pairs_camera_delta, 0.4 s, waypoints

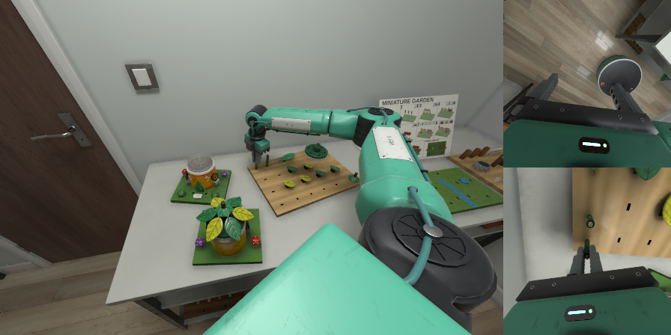R 21 -32 820, 0 74 67, 62 53 -58, 11. L -584 312 79, 0 74 67, 79 -41 45, 110. Base. Head -38 42. Camera 598, 0 -74 -67

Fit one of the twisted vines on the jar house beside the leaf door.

R: position x=-1 y=-22 z=-24 rotation rx=+0.0 ry=-0.7 rz=-0.7 grip=-10 | L: position x=+0 y=+0 z=+0 | base forward=+0 left=+0 turn_left=+0.0
